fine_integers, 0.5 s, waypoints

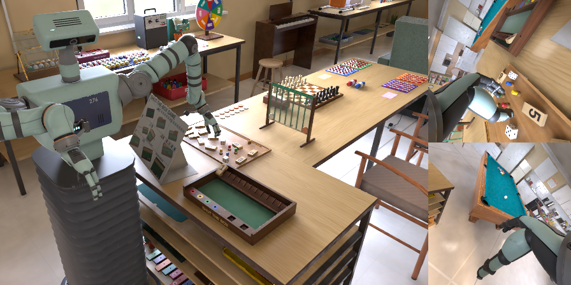R 433 -173 381, 0 0 -100, 100 0 0, 81, tips 13 -10 103, 20 89 104, 5 90 105. L 70 628 109, 0 20 -98, -100 -4 -1, 35, tips 13 -15 104, 20 -63 106, 5 -63 105. Base. Camera 1228 -469 973, -63 60 -50, 69 73 1
43347,-17336,38139,-22199,-22209,29,8060,1265,-1034,10330,1994,8888,10433,531,8961,10529,7033,62827,10858,-21539,20685,2086,3497,1313,-1541,10449,2013,-6299,10560,547,-6296,10547,0,0,0

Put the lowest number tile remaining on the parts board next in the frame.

43292,-17312,38163,-22199,-22206,24,8060,1258,-1031,10331,2002,8893,10430,538,8962,10528,-12721,65347,8637,-21996,20524,1971,3498,1327,-1584,10452,2010,-6304,10558,545,-6300,10543,-2,3,-4
